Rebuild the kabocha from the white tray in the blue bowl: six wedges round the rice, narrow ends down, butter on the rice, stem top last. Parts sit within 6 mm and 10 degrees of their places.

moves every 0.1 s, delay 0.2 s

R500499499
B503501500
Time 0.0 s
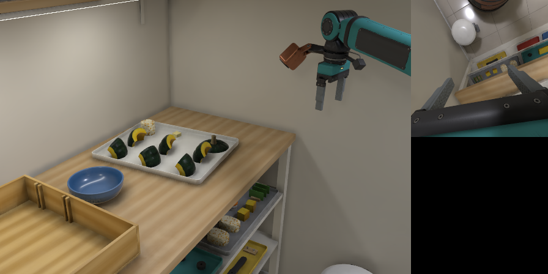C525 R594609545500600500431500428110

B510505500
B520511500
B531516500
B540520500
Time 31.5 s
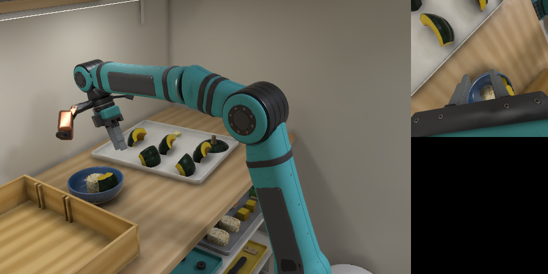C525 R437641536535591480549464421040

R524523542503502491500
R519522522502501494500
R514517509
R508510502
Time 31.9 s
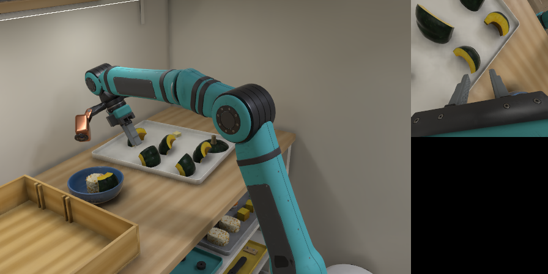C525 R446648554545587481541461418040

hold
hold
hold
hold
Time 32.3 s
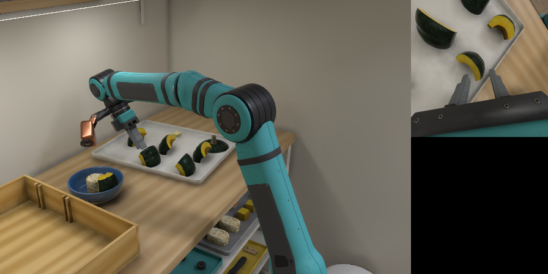C525 R448652556547586482540461417040

hold
hold
R500499499
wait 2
R504506497500501500500
R508514495
R512522494501502500500
R514524494
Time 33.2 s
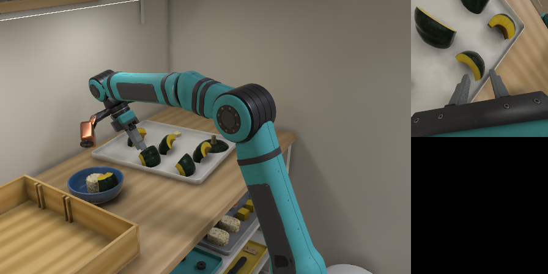C525 R448653555547586482540461417040

R512520495
R509514496
R505507497
hold
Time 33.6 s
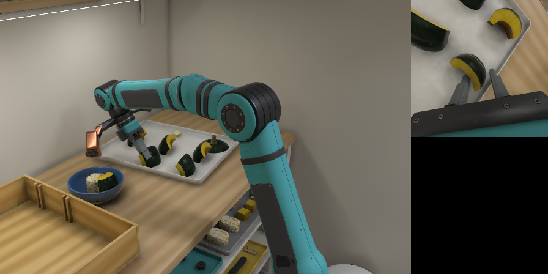C525 R452660554547586482539462416040

hold
R501499500500500500460
hold
hold
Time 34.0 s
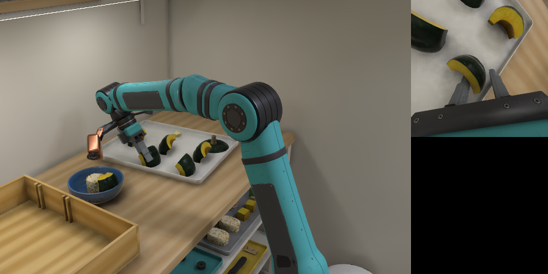C525 R453662553547586482539462416040

hold
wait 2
R501500499500500501507
R501498499
R501497499
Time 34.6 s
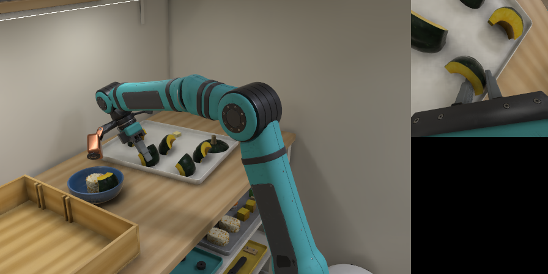C525 R453661553547586482539461416024

R501494499
R501490499500500501500
R501485499498501503500
R502480498495504509500
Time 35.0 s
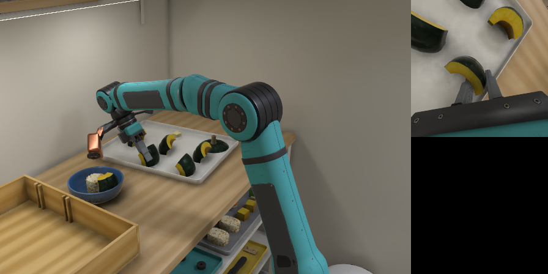C525 R453661553546587482539461416025

R503475496490508516500
R506474494486514525500
R507476493483518532500
R507481493483522536500
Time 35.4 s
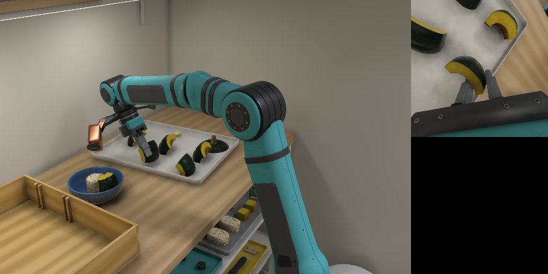C525 R453656553539589476539461417025

R506485494484525537500
R506489495486528537500
R506492496487530536500
R507494498488532535500
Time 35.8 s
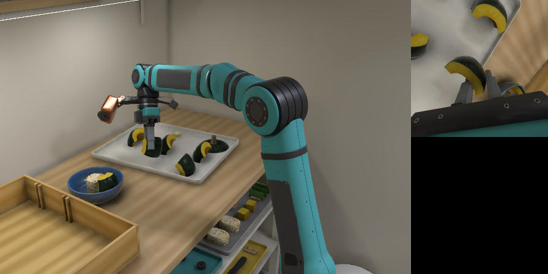C525 R455650551498589455536459416025

R506496500490533534500
R506500501491534531500
R506504502492532528500
R506508502494526521500
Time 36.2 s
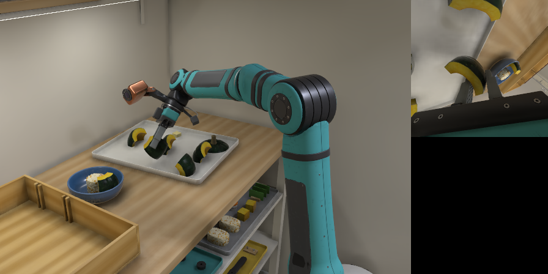C525 R457648550449572453523459412025

R504512502496518514500
R502512501498510507500
R501509499
R501505499
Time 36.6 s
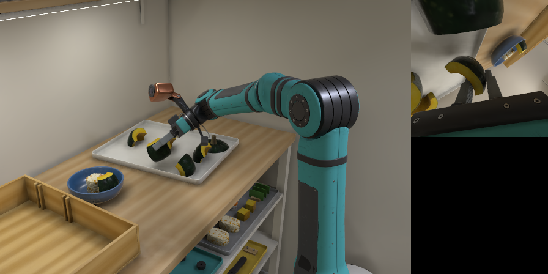C525 R459650551420551469507456411025

hold
hold
hold
R502501499501500500509
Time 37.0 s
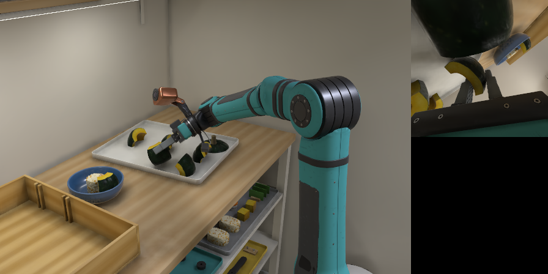C525 R459652551418549471504455411025

R504502500
R509504501501500499509
R513505502501499498509
R514506502501496492509
R512507502501493484509
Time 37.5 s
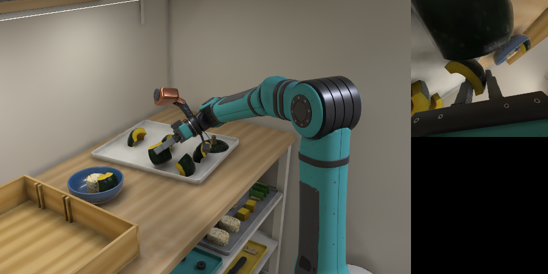C525 R460653551417549471505456411025

R508506501502488475509
R505504499502485468500
R505503498503483465509
R505502499502482463509
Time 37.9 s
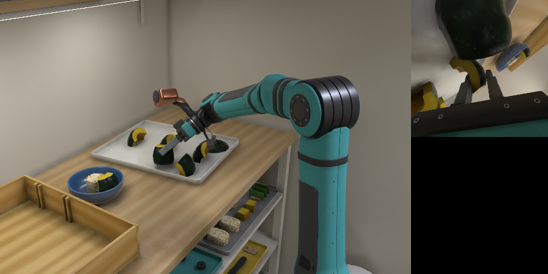C525 R464654552426559467505456411027

R505501499502482463500
R505500499502483463500
R504499499502484467509
R504499499502486471500
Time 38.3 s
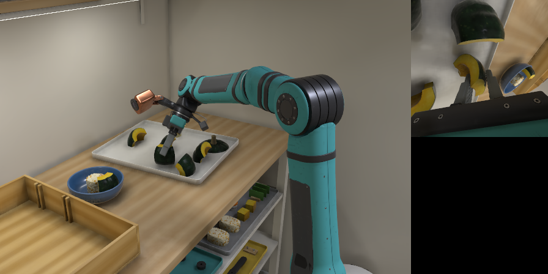C525 R465655551462582457505456410027

R503499499501491481500
R501499499501495490500
hold
R500499499
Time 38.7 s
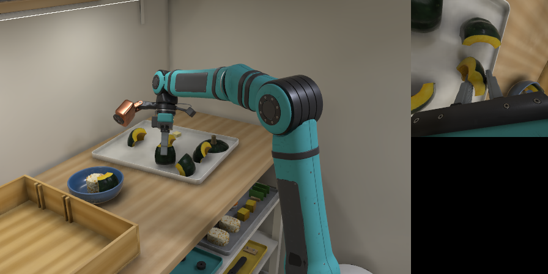C525 R466655552498590456505456410026

hold
hold
R501499499500500500490
R501498499500500500490
R500498499500500500490
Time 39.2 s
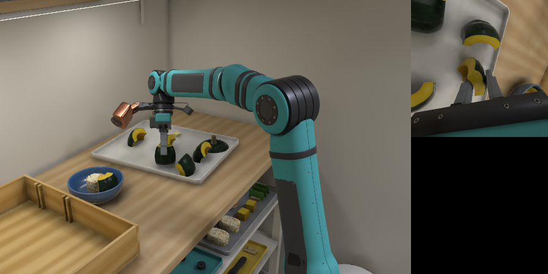C525 R466655552502590456505456410026

R500496499
R500495499
R501492499
R501489499
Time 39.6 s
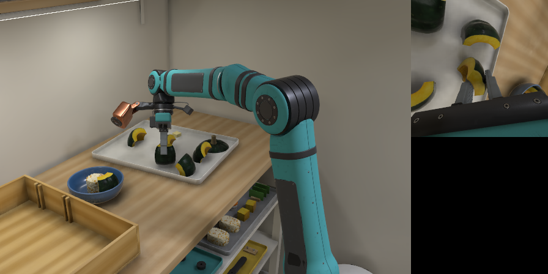C525 R466655552502590456505456410024

R500484498
R495474493500501499500
R488464485501502499500
R476456471502504499500
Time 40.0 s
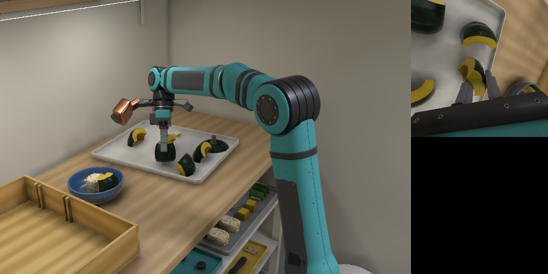C525 R466652551502590456505456410024

R465454457503506500500
R454459445504507500500
R449467438504508500500
R445476434503509500500
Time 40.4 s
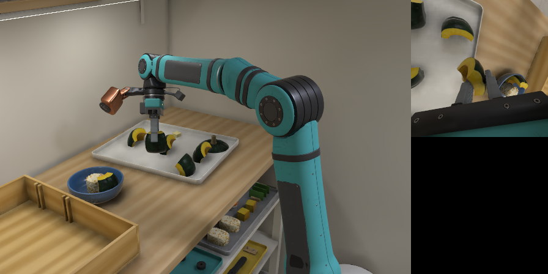C525 R458639542501591458500458409024

R443482431503509501500
R442488430502509501500
R442493430502509502500
R443499431500510502500
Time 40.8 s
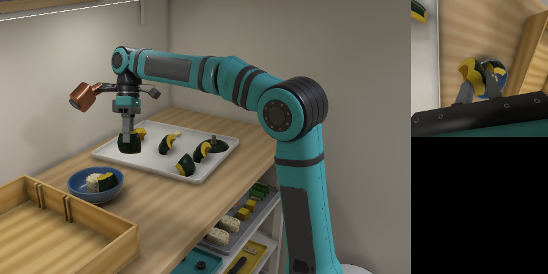C525 R441631522498593462491462408024

R446503434500510502500
R455506445499508502500
R466506459499506502500
R481504476
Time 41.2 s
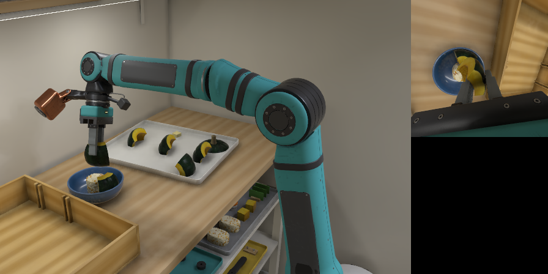C525 R422631500493593464482463409024

R492502489
R498500496500501500500
hold
hold
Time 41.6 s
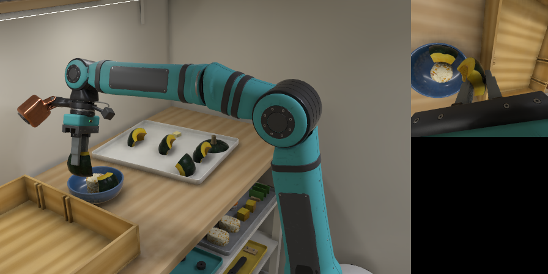C525 R415633492490593464479462410024

hold
R502505502499501501509
R502512503498503501500
R502522505497504501500
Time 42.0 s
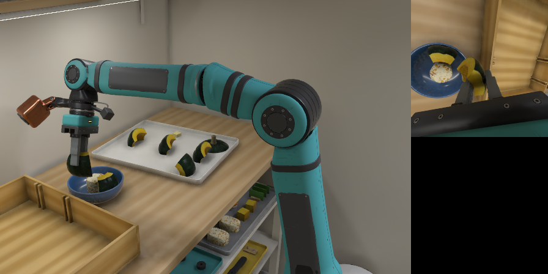C525 R415633492491593464478463410024

R502528506497504501500
R503531507
R503531508
R503527507
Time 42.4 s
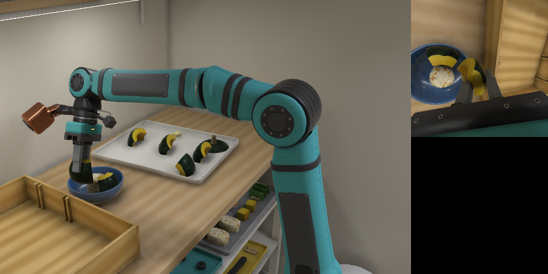C525 R415640494488591461475460412025

R503522506
R502518504
R502515503
R501513502
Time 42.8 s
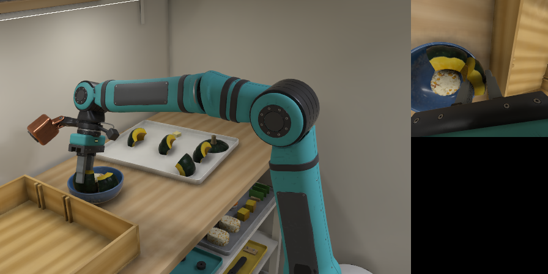C525 R416649496488591461475459412025

R501510501
R501506501
hold
hold
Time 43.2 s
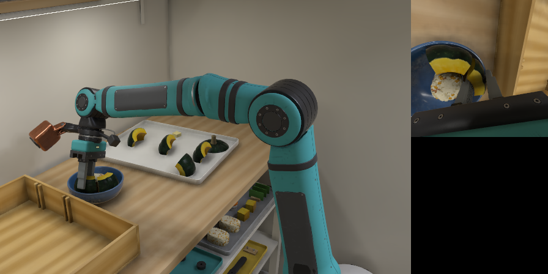C525 R416654496488591461475459412025

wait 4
R502498500
hold
hold
R501499500500500500510
R501499500500500500508
hold
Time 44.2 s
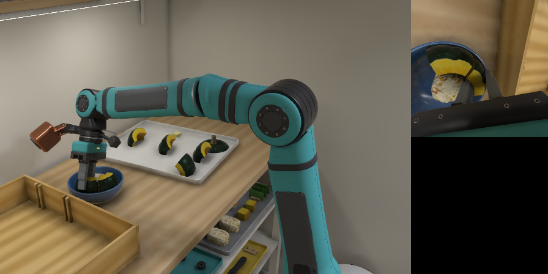C525 R416654497488591461475459412025

hold
R502496501
R502491502502500500500
R503482505504500499500
R504472509507500499500
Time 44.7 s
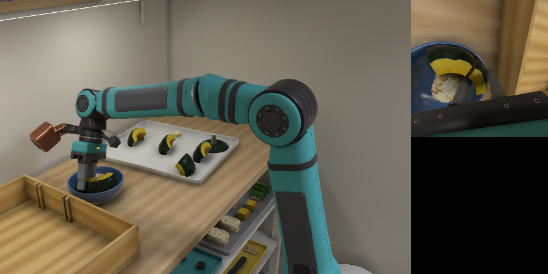C525 R416654497488591461475459412033

R506464512508501499500
R508459514506503499500
R516461519502509500500
R529467526498518500500
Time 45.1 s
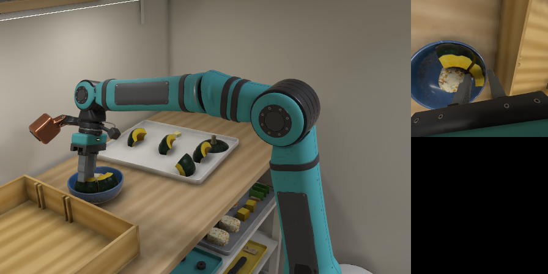C525 R417647499489594467474465410033

R544475535495528502500
R557483542493536502500
R565489548492540503504
R569494550491542503500
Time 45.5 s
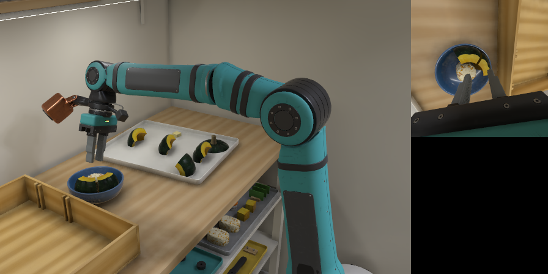C525 R424636507483594469460465415033

R570497551490542503500
R571499552490542503500
R571501553490542504500
R571503553490541504500
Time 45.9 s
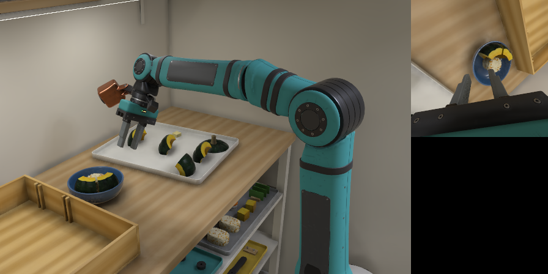C525 R445633522466589471429455446037

R571505553490541504500
R570508553490541504500
R570511553489542505500
R570514553489542506500
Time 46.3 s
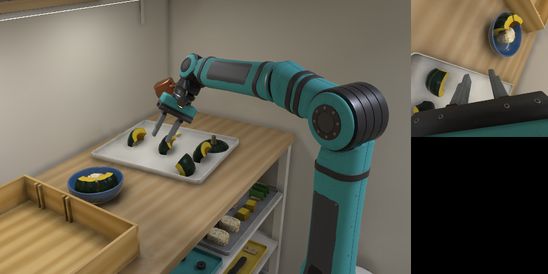C525 R468634539450584480416447489037

R569519552489542506500
R566524551489541507500
R555528545490537506500
R538532536492530505500
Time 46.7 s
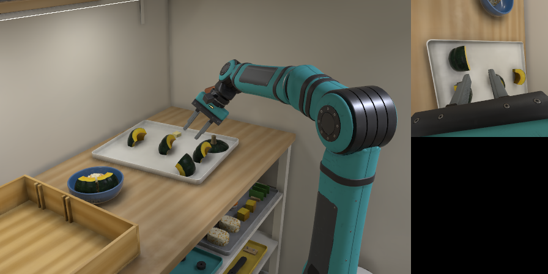C525 R490638557438579495425443534037

R519529524495520503500
R504523513
R497515506499505500500
hold
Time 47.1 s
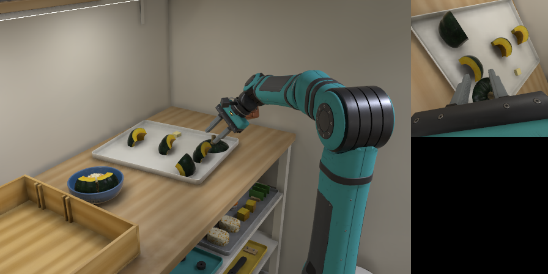C525 R505648569434575510447444564037

R498502500
hold
hold
hold
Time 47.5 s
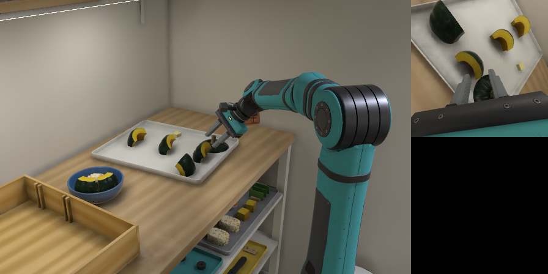C525 R504652571435575512450445567037

hold
R499499498
hold
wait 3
R494505499
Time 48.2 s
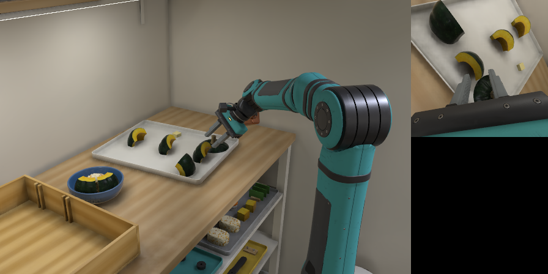C525 R504652571435575512450445567037

R488512500
R482519501
R481521502
R484517501
R488512501
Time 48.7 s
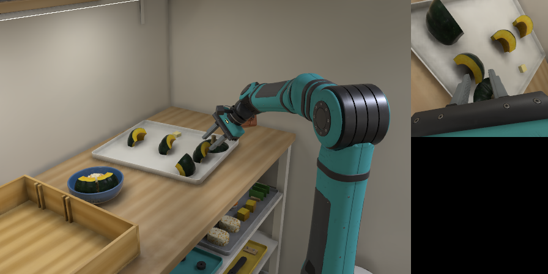C525 R501655571435575512450445567037

hold
hold
hold
R500499499501500500463
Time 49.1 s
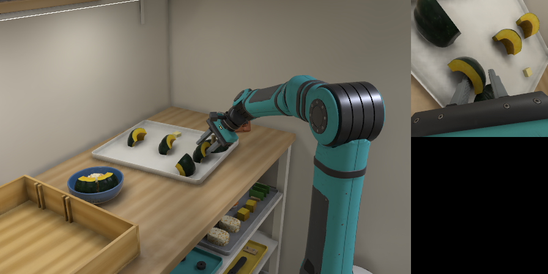C525 R496660572435575512450445567037

hold
hold
hold
hold
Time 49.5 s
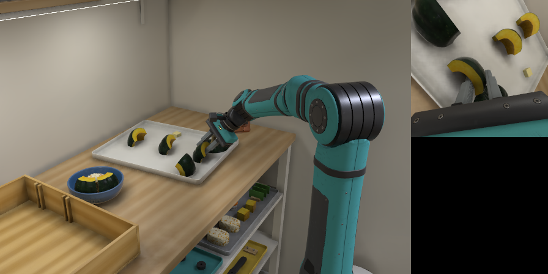C525 R496660572435575513450445566024

hold
R499494498500499500507
R497486498502498500500
R490470498506495500500
R481455497512490499500
R466447496520483498500
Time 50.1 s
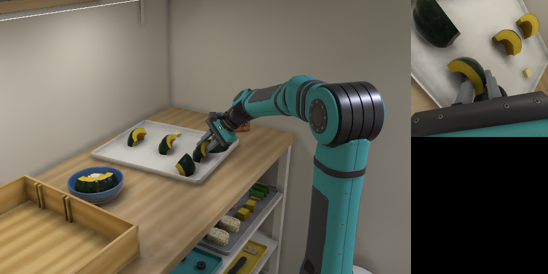C525 R496660572435575512449445566024

R451446495527476497500
R440455494533472496500
R433465493536470496500
R430478493537470496500
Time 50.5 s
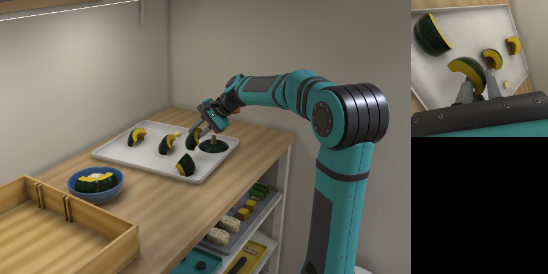C525 R487645572434574516438436546024

R428489492537470496500
R428501492537470496500
R429513493538470495500
R434525493536472495500
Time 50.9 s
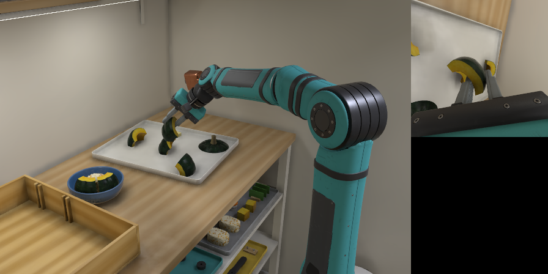C525 R465636570433570522427432495024

R441535494533475495500
R457537495525482496500
R473534497517488498500
R487524498509494499500
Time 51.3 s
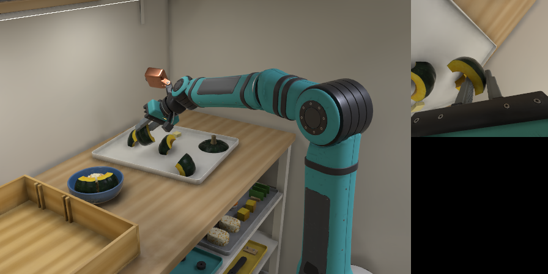C525 R443643568429565528432449447024

R495516498
R499507499501499500500
hold
hold
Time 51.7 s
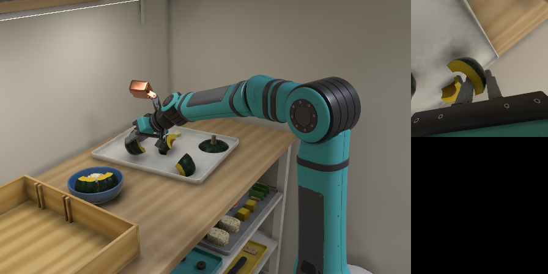C525 R436652568427562530438459433024

hold
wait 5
R503500499500500500509
R504502498500501501500
R508503495499501501509
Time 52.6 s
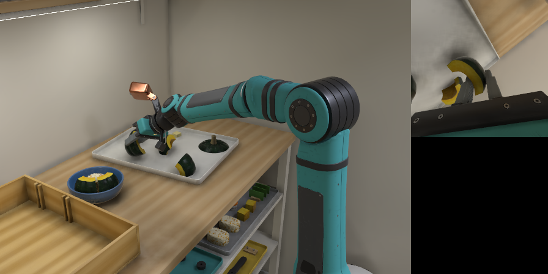C525 R436653568427562529438459433024

R511504492499501500509
R513506491497499497509
R511507491495497494509
R508507493489493488509
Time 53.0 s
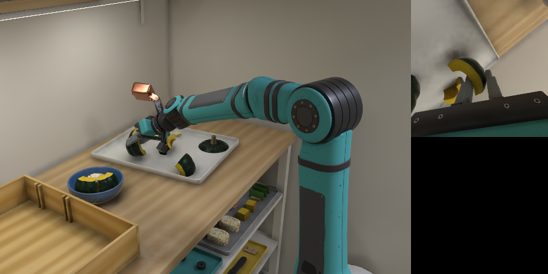C525 R438653567427561530438458434025

R504505495483489482509
R503503497479486477509
R503502498477485475500
R504501497477485475509
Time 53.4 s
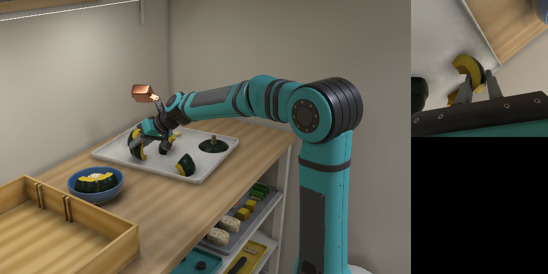C525 R440655564432570519438458434026

R505501497477485475500
R504500497479486477500
R504499498482488480500
R502499499488492486500
